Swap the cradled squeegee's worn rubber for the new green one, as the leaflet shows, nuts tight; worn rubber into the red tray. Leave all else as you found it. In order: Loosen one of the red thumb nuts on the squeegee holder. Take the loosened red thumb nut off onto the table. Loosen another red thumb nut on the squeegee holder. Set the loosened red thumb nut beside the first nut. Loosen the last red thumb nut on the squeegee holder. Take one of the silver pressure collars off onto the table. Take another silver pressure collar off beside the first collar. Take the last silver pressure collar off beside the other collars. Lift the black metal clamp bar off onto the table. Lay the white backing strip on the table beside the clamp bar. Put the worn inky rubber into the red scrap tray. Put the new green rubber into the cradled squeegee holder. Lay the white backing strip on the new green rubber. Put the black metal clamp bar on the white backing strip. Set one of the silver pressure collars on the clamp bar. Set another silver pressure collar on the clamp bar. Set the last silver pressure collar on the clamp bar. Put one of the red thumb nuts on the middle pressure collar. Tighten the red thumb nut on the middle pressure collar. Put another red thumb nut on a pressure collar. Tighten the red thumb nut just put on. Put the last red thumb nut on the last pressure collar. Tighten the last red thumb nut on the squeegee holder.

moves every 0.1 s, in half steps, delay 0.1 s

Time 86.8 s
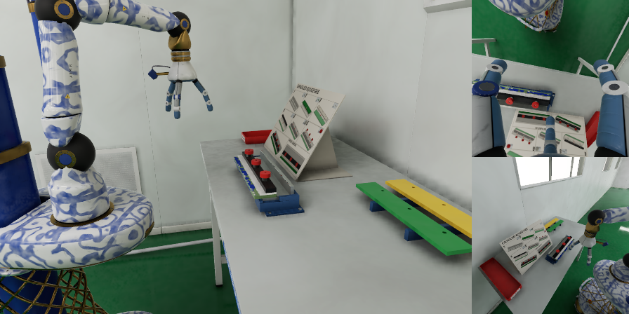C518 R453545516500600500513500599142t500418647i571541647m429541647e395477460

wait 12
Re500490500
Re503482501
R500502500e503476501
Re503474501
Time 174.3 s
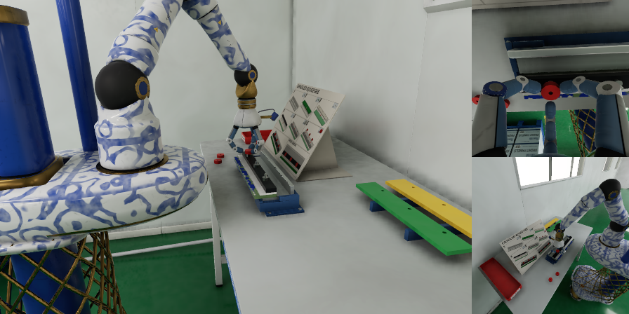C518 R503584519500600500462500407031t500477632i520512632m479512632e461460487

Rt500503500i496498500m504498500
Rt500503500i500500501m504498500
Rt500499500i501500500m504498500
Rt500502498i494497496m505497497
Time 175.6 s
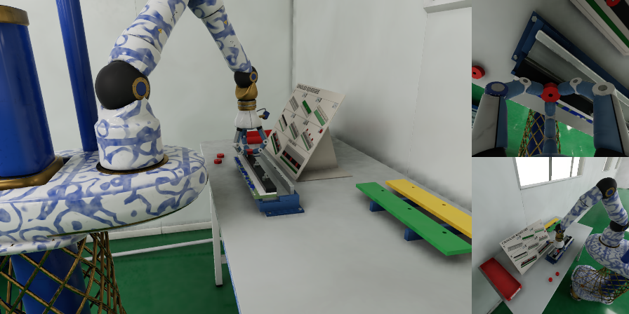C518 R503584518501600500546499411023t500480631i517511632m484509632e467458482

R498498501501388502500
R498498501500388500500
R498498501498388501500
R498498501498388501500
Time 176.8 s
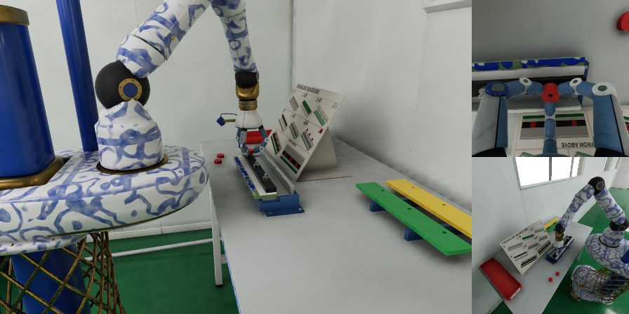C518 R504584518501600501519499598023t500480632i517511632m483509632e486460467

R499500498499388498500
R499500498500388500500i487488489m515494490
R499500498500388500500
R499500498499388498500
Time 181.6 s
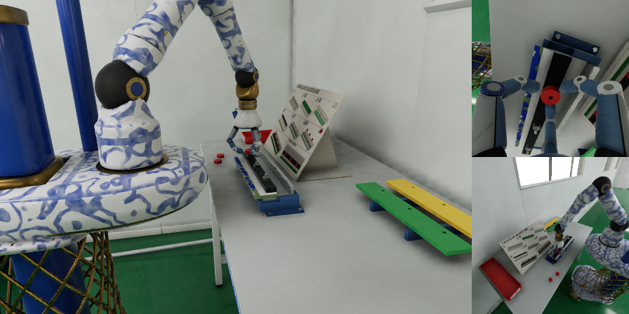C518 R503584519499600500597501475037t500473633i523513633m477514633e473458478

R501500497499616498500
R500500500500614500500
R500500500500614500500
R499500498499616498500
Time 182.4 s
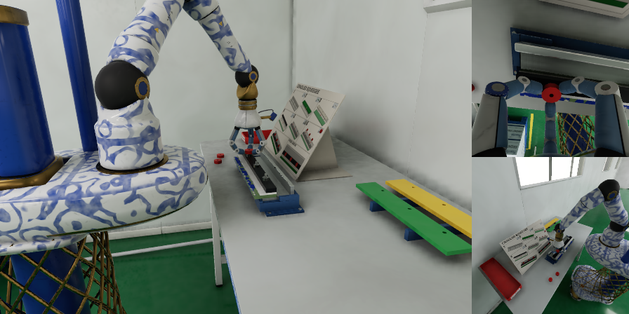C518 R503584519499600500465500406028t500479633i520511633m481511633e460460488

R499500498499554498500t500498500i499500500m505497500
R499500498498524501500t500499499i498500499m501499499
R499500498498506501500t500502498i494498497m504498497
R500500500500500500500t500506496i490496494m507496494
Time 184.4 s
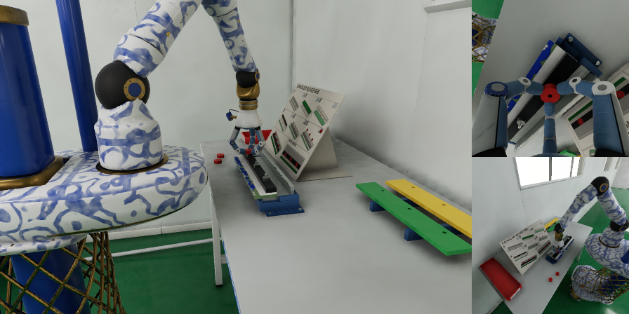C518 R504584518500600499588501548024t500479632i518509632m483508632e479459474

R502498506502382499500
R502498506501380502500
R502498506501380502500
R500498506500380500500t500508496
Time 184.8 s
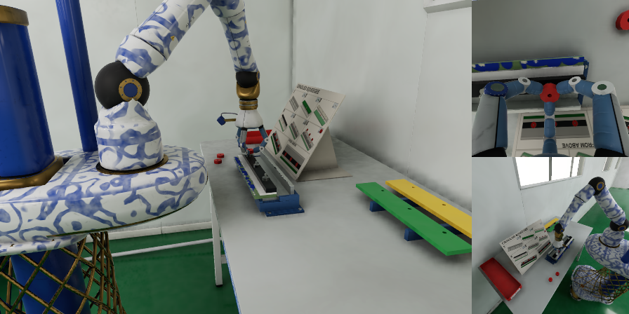C518 R504584519500600500519500598024t500478632i518508632m484508632e485461468

R500498506502380499500
R500498506502380499500
R500498506500382500500
R498498505500382500500
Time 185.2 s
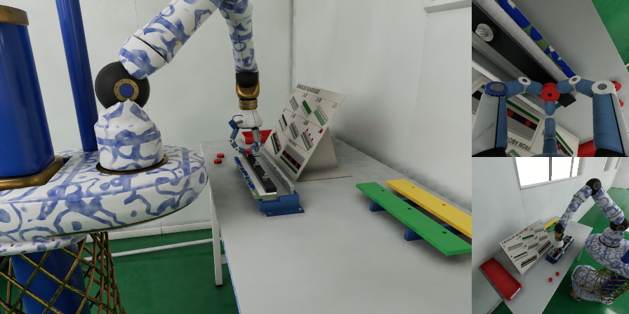C518 R504584519500600500436500577024t500479632i519508633m485508632e491463463

R498498505501380502500t500508495i488497493
R498498505500380500500
R498498505502380499500e535526473
R495496504502380499500
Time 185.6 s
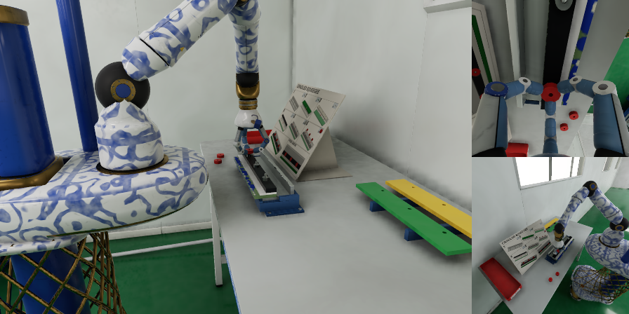C518 R503584519500600500400500500024t500479632i520509633m485509632e498468458

R497496503500380500500
R495498504500380500500
R497498503500380500500
R496498501500392500500t500503499i493496497m504497497
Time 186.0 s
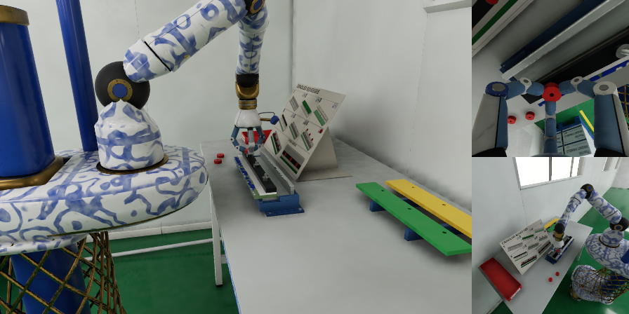C518 R503584519500600500437500423023t500481631i519512633m485509632e504474453

R498498501500414500500t500499501i500498500m501500500
R498498501501444502500t500498501i502498500m500501500
R498498501501474502500t500497500i502498499m500502499
Rt500496500i502499499m499502499
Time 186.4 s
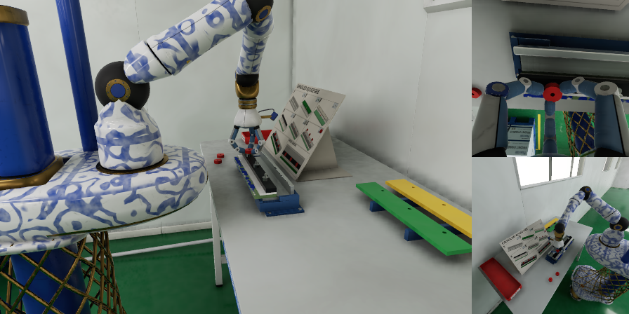C518 R503583519500600500476500403027t500479632i521512634m483510633e507476450

Rt500496500i502500499m498502499
Rt500496500i503501499m494503499
Rm495503500
Rt500499501i500501500
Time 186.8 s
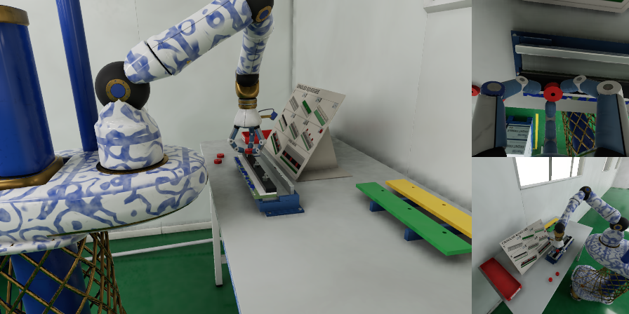C518 R503583519499600500476500403036t500474632i524513633m479513632e507476450

R499502498i499500500
hold
hold
hold
R497500499500526500500
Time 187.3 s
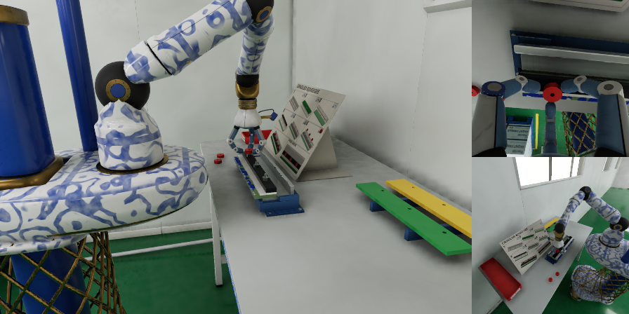C518 R503584519499600500476500403036t500474633i523513633m477513632e507476450

R497500499500558500500e490488508
R500500500500588500500
R502500499498608501500
R500498500498616501500
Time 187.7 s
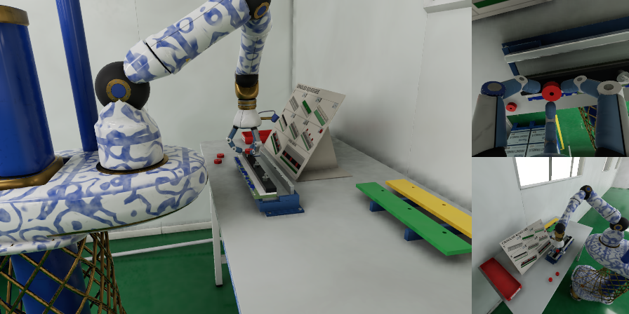C518 R503584519500600500434500425036t500474633i523513633m477513632e503473453

R498498501500618500500
R500500500500620500500
R500500500498620501500
R500498500498620501500
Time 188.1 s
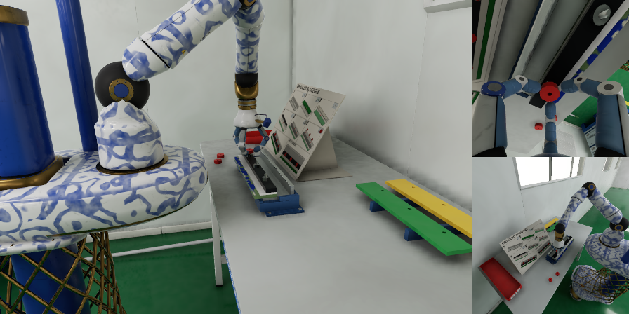C518 R503584519500600500400500503036t500474633i523513633m477513632e497467459

R502498499500620500500
R500500500500618500500e473484520
R500500500500618500500
R500500500498620501500
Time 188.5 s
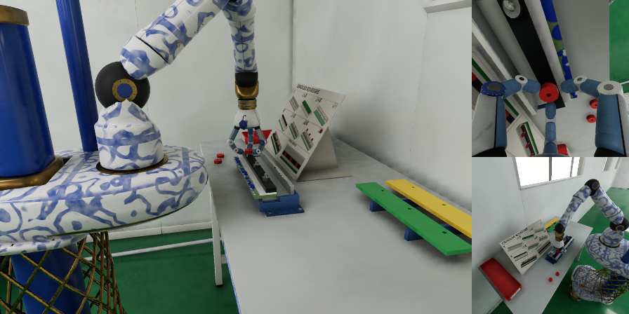C518 R503584519500600500438500579036t500474633i523513633m477513632e491463463

R500498500500620500500
R500500500500618500500
R502500499500618500500
R502500499500620500500
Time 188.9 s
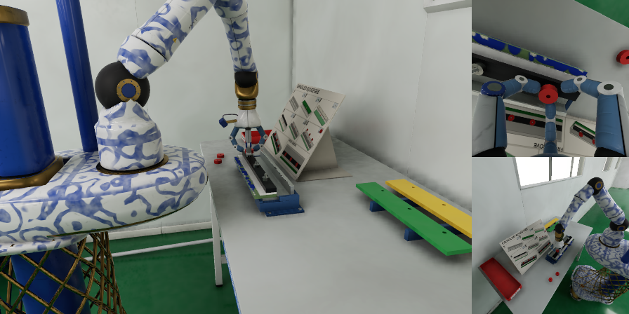C518 R503584519500600500521500598036t500474633i523513633m477513632e484460469

R500498500500620500500
R499498498500618500500
R499500498500618500500
R500500500500620500500
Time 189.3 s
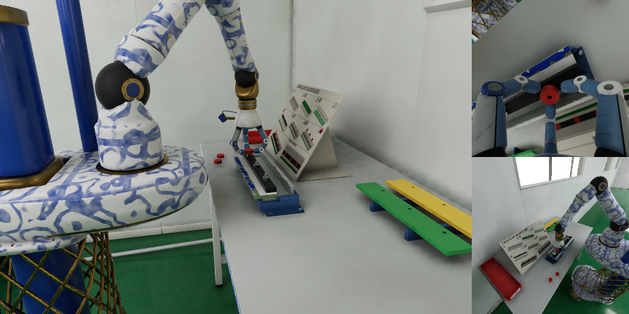C518 R503584519500600500589500546036t500474633i523513633m477513632e477458474

R502500499500620500500
R501500497500618500500
R499500498500618500500
R500498500499618498500
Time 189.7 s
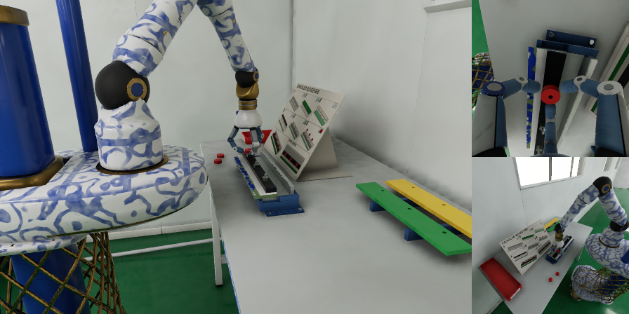C518 R503584519500600500592501461036t500474633i523513633m477513632e471458479

R500498500499620498500e472502523
R499500498500620500500
R499500498500618500500t500503500i497499500m502498500
R500500500499618498500t500505500i495498500m504497500
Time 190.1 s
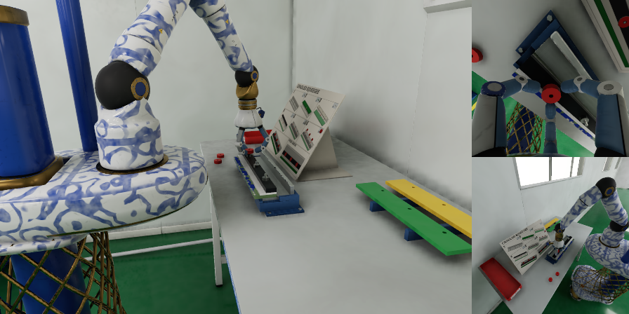C518 R503584519499600500528500404036t500474633i523513633m477513632e465459484

R500500500499616498500
R499500498500598500500t500503500i496497500m504498500
R500500500500572500500t500498500i496497500m504498500
R500500500499540498500i500500499m504498500
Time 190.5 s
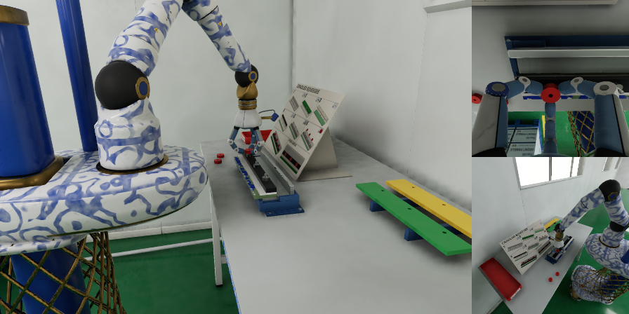C518 R503584519500600500453500412027t500478633i519510633m482510632e459460489

Rt500500499i498500499m501500500
Rt500504498i494498497m504497497
Rt500507496i489495494m508495494
R500500500500496500500t500505497i491496495m507495495
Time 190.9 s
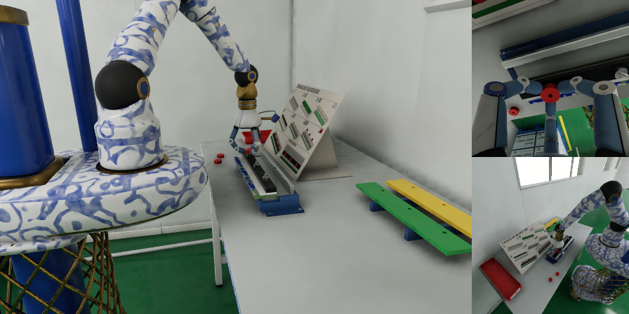C518 R503584519500600500443500418025t500479632i519509633m483510632e458461489

R500498500500474500500t500504498m507496496
R500498500501448502500
R500498500501420502500
R498498501500398500500i491496495
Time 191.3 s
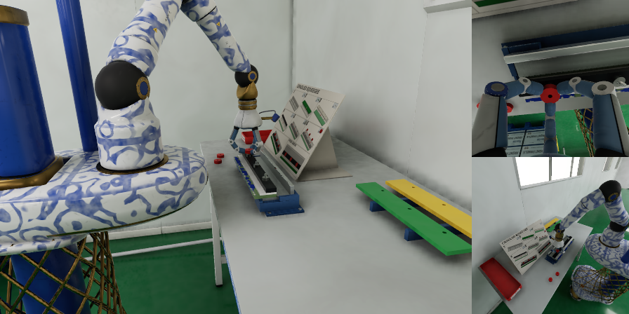C518 R503584519500600500467500406024t500479632i518509632m483509632e461460487

R498498501500390500500t500505498m509496495
R498498501500388500500t500506497i490495494m510495494
R500498500500388500500i489494493
R500498500500388500500
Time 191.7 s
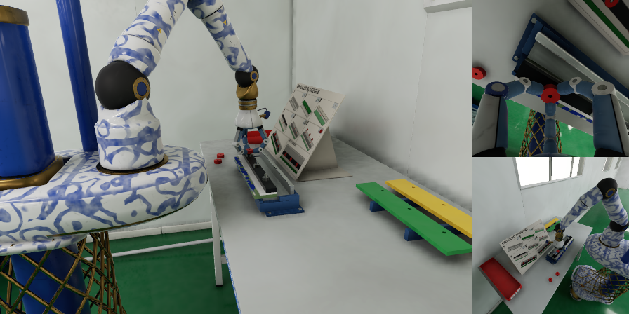C518 R503584519500600500545500411024t500480632i518510632m483510632e467458482

R500498500500388500500
R500498500500388500500t500506497m511495493
R498498501500388500500
R498498501500388500500
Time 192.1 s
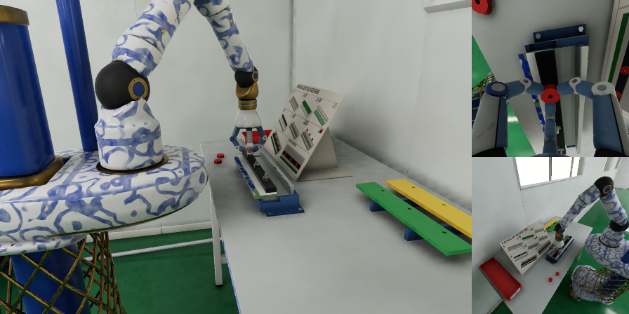C518 R503584519501600500596500473023t500480632i517510632m483510632e473458478

R500498500498388501500
R500498500498388501500
R500498500501388502500
R498498501501388502500
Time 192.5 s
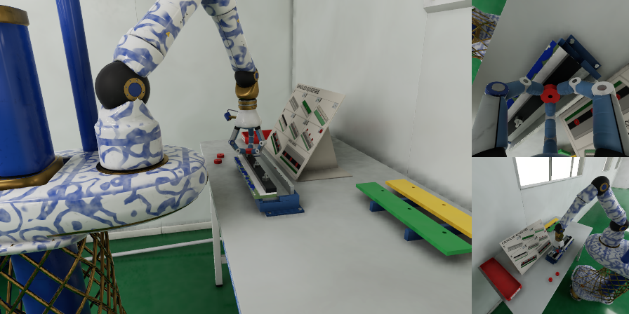C518 R503584519500600500585500552023t500480632i517510632m483510632e479459473

R498498501500388500500
R500498500500388500500
R500498500500388500500
R500498500500388500500
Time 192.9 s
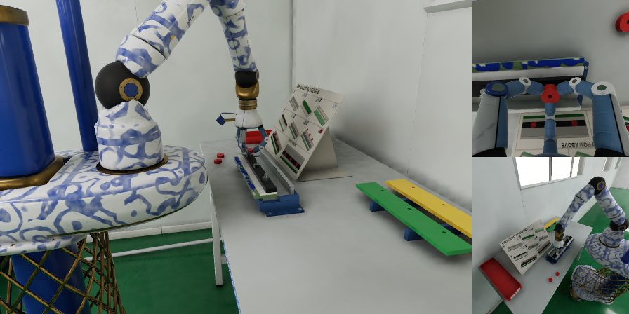C518 R503584518500600500519500598023t500480632i517509632m483510632e485460468

R498498501500388500500
R498498501500388500500
R499498503502388499500m511496493
R500500500502388499500
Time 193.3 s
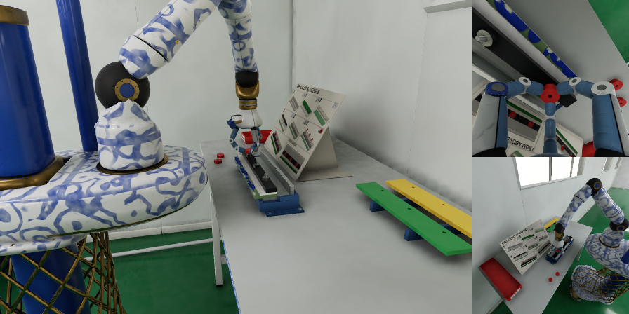C518 R503584518500600500441500581023t500480632i517509632m483509632e491463463

R500498500500388500500
R501498502500388500500
R501498502502388499500
R498500501502388499500
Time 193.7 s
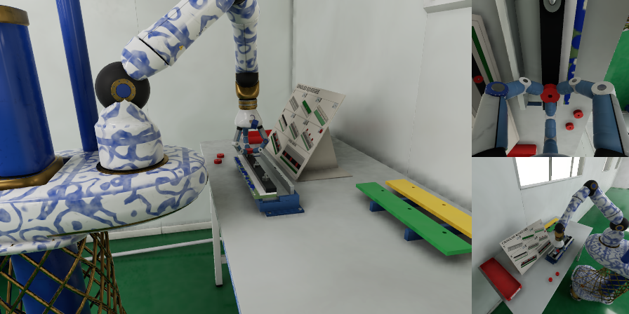C518 R503584518500600500401500511024t500480632i518509632m484510632e498467458

R498500501499388498500
R498500501499388498500
R498500501500388500500
R500498500500392500500t500505497i492495495m508497496
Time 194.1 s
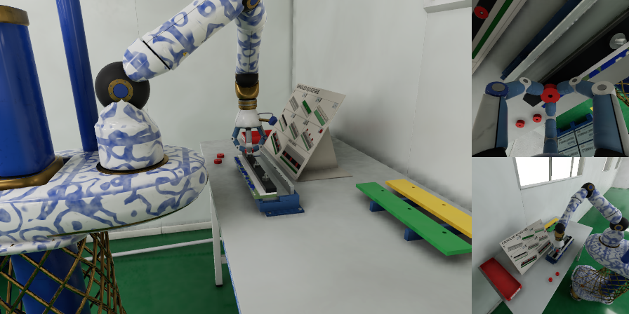C518 R503584518501600500424500435023t500480632i518509632m484510632e503472453

R500498500500408500500t500502499i497498499m503499499
R500500500500430500500t500499500i501500500m500500499
R500500500500462500500t500498500i501501500m499500500
Rt500498500i501501500m499501500
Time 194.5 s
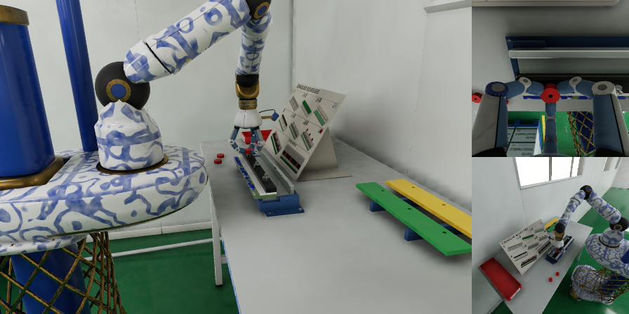C518 R504584518500600500475500403026t500479632i519510633m482511632e506475451

Rt500497500i502501500m499501500
Rt500496500i504502499m497502499
Rt500497500
Rm497502500
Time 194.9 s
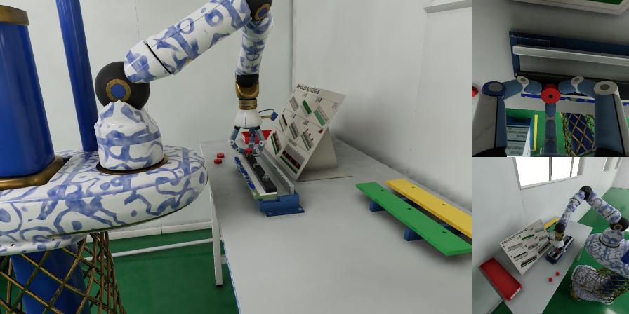C518 R504584518500600500477500403032t500475632i522511632m480512632e506475451

R500500500500504500500i501501500
R500500500500526500500
R500498500501554502500
R498498501501586502500
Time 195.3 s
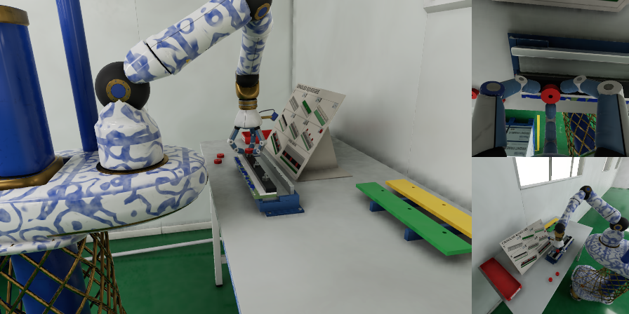C518 R504584518500600500464500407036t500474632i523513632m478513632e505474452

R500498500500608500500t500500501
R498500501500618500500
R500498500501620502500
R500498500501620502500
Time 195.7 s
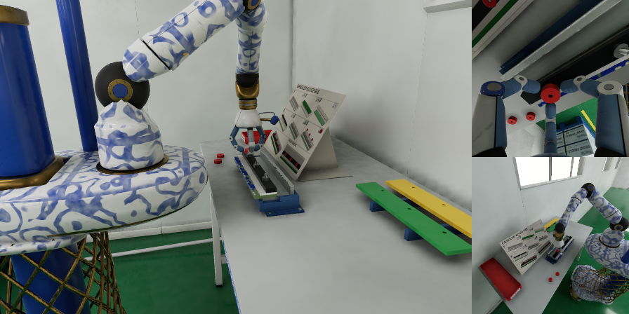C518 R503584518500600500409500459036t500474633i523513632m478513632e499468456

R500498500500620500500
R500500500498620501500
R500500500499620503500e476484521
R500498500501618502500
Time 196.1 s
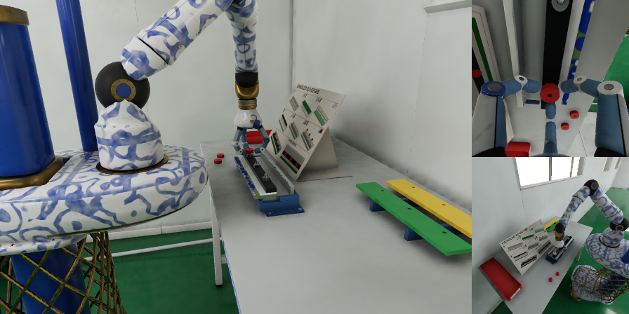C518 R503584518500600500411500545036t500474633i523513632m478513632e493464461

R499498498500618500500
R500498500498620501500
R500500500499620503500
R501500502500620500500
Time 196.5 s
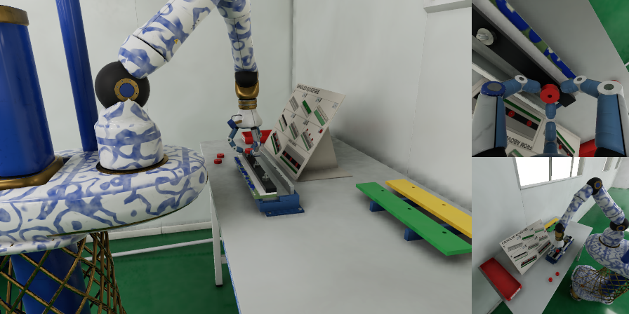C518 R503583519500600500477500597036t500474633i523513632m478513632e486460467

R500500500500620500500
R500498500500618500500
R499498498500618500500
R500500500500620500500
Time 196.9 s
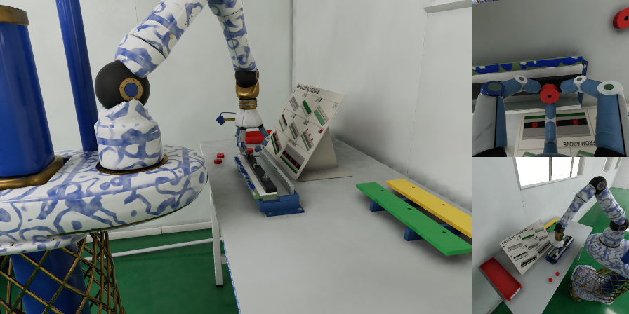C518 R503583519500600501561500580036t500474633i523513632m478513632e479458472

R500500500500620500500
R500498500501618502500
R499498498501618502500
R499500498500620500500
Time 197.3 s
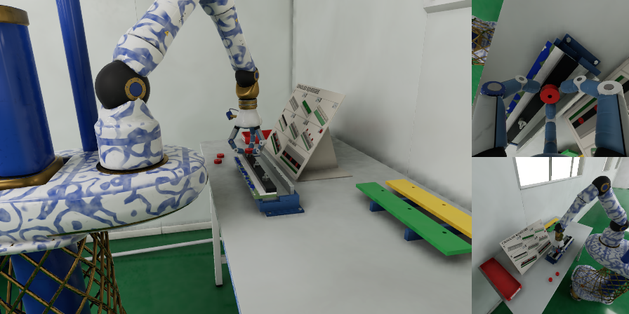C518 R503583519499600501600500504036t500474633i523513632m478513632e473458477

R500500500498620501500
R500500500498618501500
R502500499500618500500
R499500498499620498500e473504520
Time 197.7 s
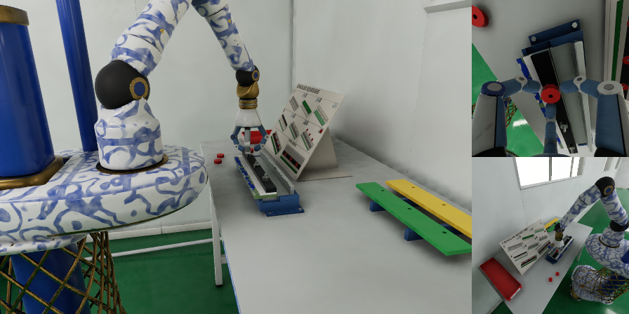C518 R503583519499600501566501425036t500474633i523513632m478513632e466458483

R499498498499620498500t500503500i498499501m502498501
R499500498500618500500t500505500i496498501m503497501
R500500500500616500500i496498500m504497500
R500500500500598500500t500504500i495498500m505497500
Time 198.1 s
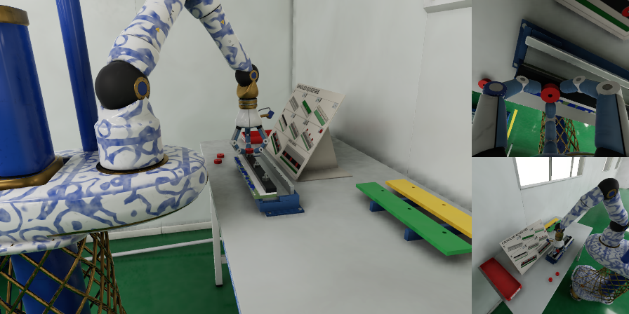C518 R503583519499600501485501401030t500477633i521511633m480511633e460460487

R500498500500572500500t500498500i495498500m505497500
R499500498500540500500t500499499i498499499m502499499
Rt500503497i495497496m505496496
R503500501t500507496i491495493m509494493
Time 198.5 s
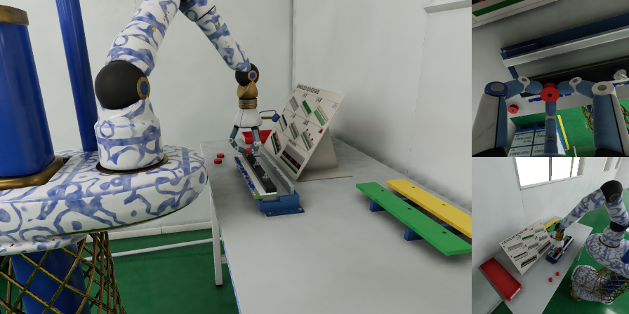C518 R503583519500600501443501418026t500477633i518510633m483511633e458460489

Rm508494494
R503498501500496500500t500506497i491495494m509493493
R500498500500474500500
R500498500500448500500
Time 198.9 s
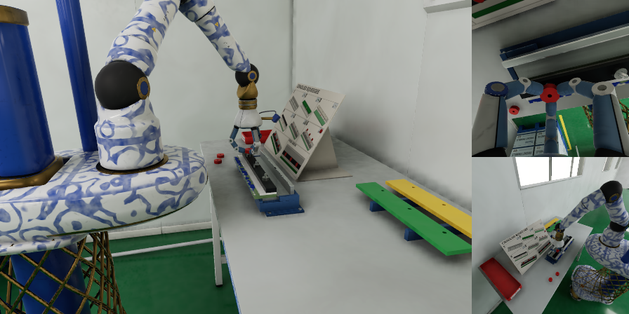C518 R503583519499600501446500416024t500480632i517510632m484511632e458460489

R501498502500420500500m510494493
R501498502500398500500
R501498502500388500500
R500498500500386500500
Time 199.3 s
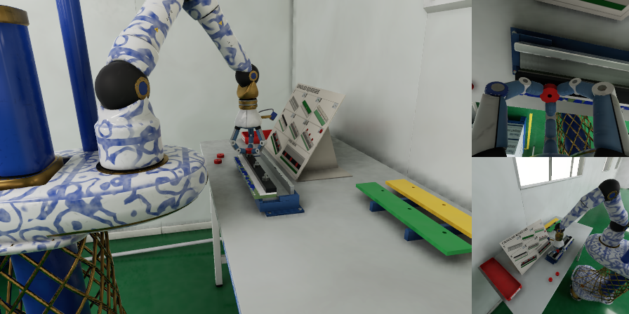C518 R503583519500600500505501400024t500480632i516510632m483510632e463459485

R498498501500388500500
R498498501500388500500
R498498501500388500500
R498498501500388500500
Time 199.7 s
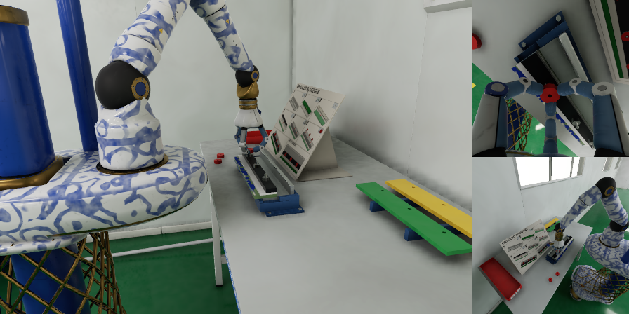C518 R503583519500600500577500436024t500480632i517510632m483510632e469458480

R498498501500388500500
R498498501500388500500
R497498499500388500500
R499498498500388500500
